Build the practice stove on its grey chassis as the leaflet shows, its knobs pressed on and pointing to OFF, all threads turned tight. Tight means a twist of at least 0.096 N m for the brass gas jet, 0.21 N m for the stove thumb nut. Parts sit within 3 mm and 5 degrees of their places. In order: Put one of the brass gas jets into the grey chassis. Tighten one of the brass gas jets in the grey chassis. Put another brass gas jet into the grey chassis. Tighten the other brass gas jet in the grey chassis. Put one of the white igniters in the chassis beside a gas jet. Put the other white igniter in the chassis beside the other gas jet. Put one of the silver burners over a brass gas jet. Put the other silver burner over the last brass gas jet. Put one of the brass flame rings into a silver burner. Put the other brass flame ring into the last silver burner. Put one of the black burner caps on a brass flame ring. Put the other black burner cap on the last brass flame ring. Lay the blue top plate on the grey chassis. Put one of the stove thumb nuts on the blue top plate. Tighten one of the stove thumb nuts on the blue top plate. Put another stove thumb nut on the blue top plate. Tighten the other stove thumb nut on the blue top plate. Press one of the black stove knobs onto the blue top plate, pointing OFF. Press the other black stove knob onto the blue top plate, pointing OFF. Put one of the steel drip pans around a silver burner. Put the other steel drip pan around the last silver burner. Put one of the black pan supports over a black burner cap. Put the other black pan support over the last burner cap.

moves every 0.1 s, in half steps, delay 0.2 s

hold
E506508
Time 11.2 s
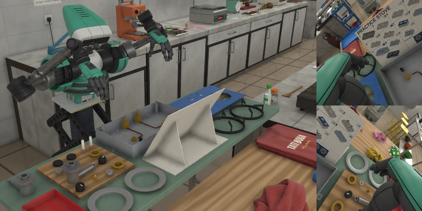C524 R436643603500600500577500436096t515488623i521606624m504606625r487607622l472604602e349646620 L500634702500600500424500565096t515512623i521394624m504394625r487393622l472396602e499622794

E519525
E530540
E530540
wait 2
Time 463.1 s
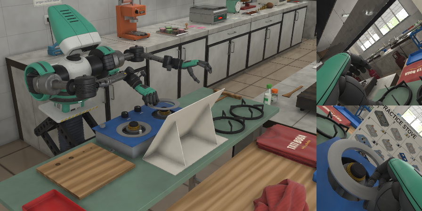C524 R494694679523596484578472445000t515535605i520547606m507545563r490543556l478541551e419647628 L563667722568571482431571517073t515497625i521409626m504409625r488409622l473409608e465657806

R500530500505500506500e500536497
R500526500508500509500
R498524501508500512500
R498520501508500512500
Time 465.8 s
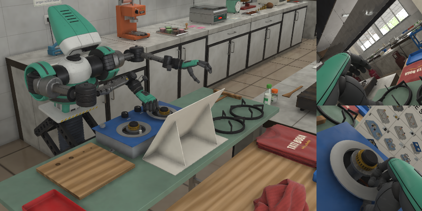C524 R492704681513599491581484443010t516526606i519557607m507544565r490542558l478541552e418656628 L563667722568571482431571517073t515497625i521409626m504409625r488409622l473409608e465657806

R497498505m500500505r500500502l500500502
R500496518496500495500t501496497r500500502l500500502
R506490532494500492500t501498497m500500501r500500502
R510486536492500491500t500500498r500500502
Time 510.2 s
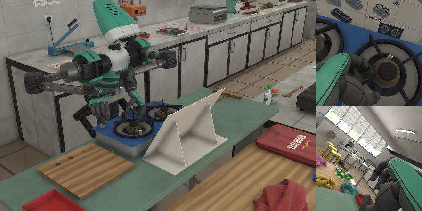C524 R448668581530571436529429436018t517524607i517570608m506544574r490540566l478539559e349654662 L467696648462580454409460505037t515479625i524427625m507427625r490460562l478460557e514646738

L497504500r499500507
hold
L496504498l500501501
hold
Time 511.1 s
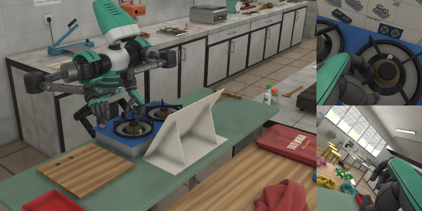C524 R448668581530571436529429436018t517524607i517570608m506544574r490540566l478539559e349654662 L467695648462580454409460505037t515479625i524427625m507427625r490461568l479461560e514646738

L503506500r500499501
L503506500
L503496500r500499500
L500482500
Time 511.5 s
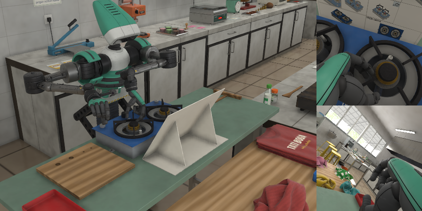C524 R448668580530571436529429436018t517524607i517570608m506544574r490540566l478539559e349654662 L467695648462580454409460505037t515479625i524427625m507427625r490460568l479461560e514646739

L500472500r500500499
L500468500r500500498
L500462500
L498454501
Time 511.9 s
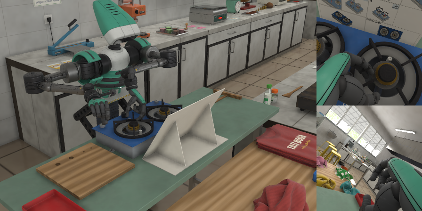C524 R448668580530571436529429436018t517524607i517570608m506544574r490540566l478539559e349654662 L468693648462580454409460505037t515479625i524427625m507427625r490459568l479461560e514645739

L498450501
L500452500e494466502
L500464500e495468504
Le497480503
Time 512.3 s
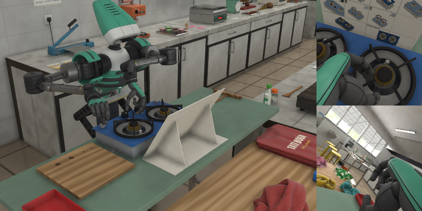C524 R448668580530571436529429436018t517524607i517570608m506544574r490540566l478539559e349654662 L468684648462580454409460505037t515479625i524427625m507427625r490459566l479461560e514642739

hold
L500500500
hold
hold
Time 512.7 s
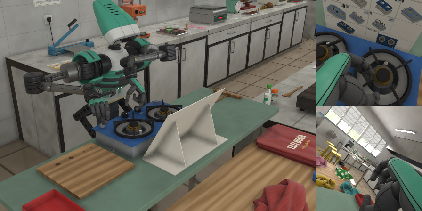C524 R448668580530571436529429436018t517524607i517570608m506544574r490540566l478539559e349654662 L468679648462580454409460505037t515479625i524427625m507427625r490459566l479461560e513637739

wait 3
L520498523503504495500t500505500i500495500m500495500
L545494546505506490500t500511500i500490500m500490500
L567490566508506488500t500515500i500485500m500485500
L575488575511508485500t500517499i500484500m500484499
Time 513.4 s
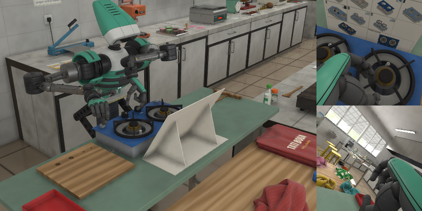C524 R448668580530571436529429436018t517524607i517570608m506544574r490540566l478539559e349654662 L470679651463582456408462506042t515482625i524424625m507424626r490459566l479461560e514637740

L577488581511508485500i500489500m500489500e556484565
L577488581510508484500e554478575
L579488583511508482500t500502500
L580488581511510482500
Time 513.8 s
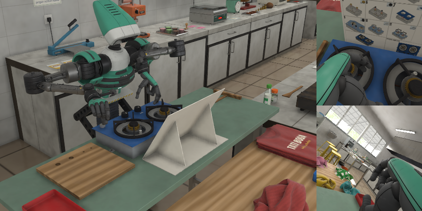C524 R448668580530571436529429436018t517524607i517570608m506544574r490540566l478539559e349654662 L486677666470588463405471509078t515500624i524407625m507407625r490459566l479461560e527635752

L580490581511508482500
L579490580510508484500
L577490581510508484500e530492590
L577490581511508482500e522490594
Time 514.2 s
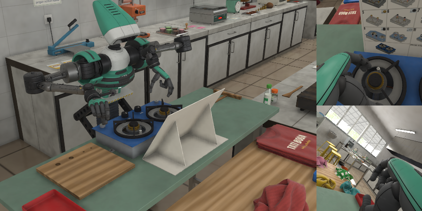C524 R448668580530571436529429436018t517524607i517570608m506544574r490540566l478539559e349654662 L501675681478593469403481513080t515501624i524406625m507406626r490459566l479461560e536632769

L577488581511508482500
L577490581510508484500
L580490581508508482500
L580490581508508482500e501512602
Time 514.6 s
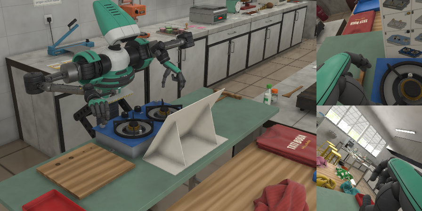C524 R448668580530571436529429436018t517524607i517570608m506544574r490540566l478539559e349654662 L520673701489597478402493519079t515501624i524406625m507406626r490459566l479461560e542632789

L577490581508508482500e493514603
L576490580508508482500e488520603
L577492581508508482500e481528598
L577490581506508482500e473532597
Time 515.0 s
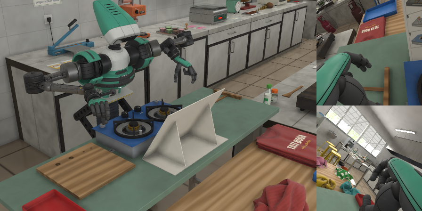C524 R448668580530571436529429436018t517524607i517570608m506544574r490540566l478539559e349654662 L537671718500599483403505525079t515501624i524406625m507406626r490459566l479461560e542635810

L577490581506508482500e466534595
L577492581506508482500e461536586
L576490580506508482500
L571490576506508482500
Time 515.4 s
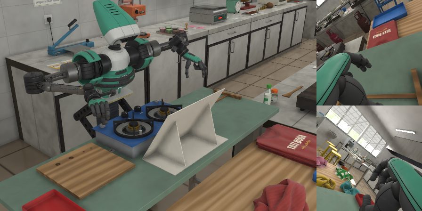C524 R448668580530571436529429436018t517524607i517570608m506544574r490540566l478539559e349654662 L555669735512598487406516531079t515501624i524406625m507406626r490459566l479461560e537641831

L558494561505506485500
L541496544504504489500
L521498521
L508498506
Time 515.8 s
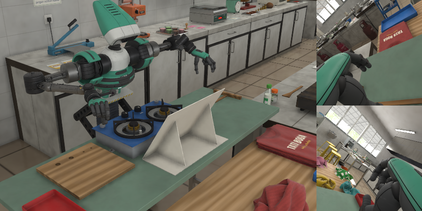C524 R448668581530571436529429436018t517524607i517570608m506544574r490540566l478539559e349654662 L569668749523597490410525536079t515501624i524406625m507406626r490459566l479461560e528648846

hold
hold
hold
hold
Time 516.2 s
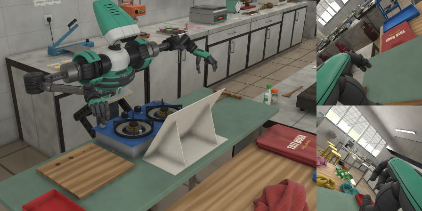C524 R448668580530571436529429436018t517524607i517570608m506544574r490540566l478539559e349654662 L571667751524597490411526537079t515501624i524406625m507406626r490459566l479461560e526650848

hold
hold
hold
hold
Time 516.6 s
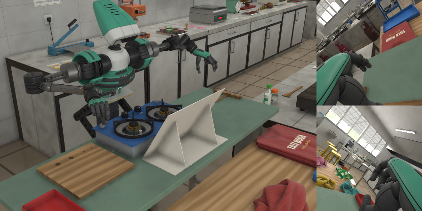C524 R448668580530571436529429436018t517524607i517570608m506544574r490540566l478539559e349654662 L571667751524597490411526537079t515501624i524406625m507406626r490459566l479461560e526650848

hold
hold
hold
hold
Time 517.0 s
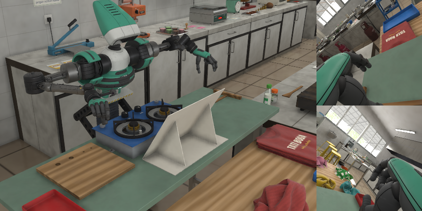C524 R448668580530571436529429436018t517524607i517570608m506544574r490540566l478539559e349654662 L571667751524597490411526537079t515501624i524406625m507406626r490459566l479461560e526650848

done
